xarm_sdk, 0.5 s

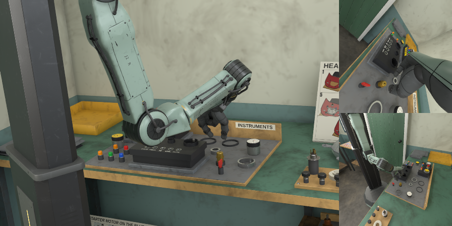R 509 175 130, 29 13 -95, -37 93 1, 17, tips 19 31 148, 20 82 150, 8 53 89, -14 48 80. Base. Camera -476 -1279 747, 47 83 -29, 85 -51 -9
arm.set_servo_cartesian([508.7, 175.2, 129.9, 179.4, 18.7, -158.6])
arm.set_gripper_position(128)
arm.move_thumb(19.2, 30.6, 148.5)
arm.move_index(20.2, 81.5, 149.9)
arm.move_middle(7.7, 52.6, 89.3)
arm.move_ring(-13.9, 48.0, 80.1)
base.move(0.0, 0.0, 0.0)

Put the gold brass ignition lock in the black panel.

arm.set_servo_cartesian([509.4, 174.7, 123.0, 179.9, 18.9, -157.6])
arm.move_thumb(19.4, 30.6, 148.8)
arm.move_index(20.4, 81.8, 150.0)
arm.move_middle(8.1, 52.4, 89.4)
arm.move_ring(-13.9, 48.0, 80.2)
